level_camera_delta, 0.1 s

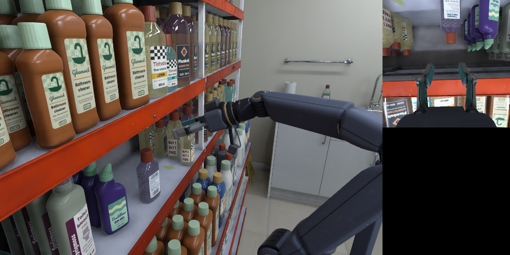R -28 232 624, -87 39 32, -35 0 -94, 56. Camera 474, 0 34 94, 100 1 0

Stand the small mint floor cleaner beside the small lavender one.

R508451517501500502497
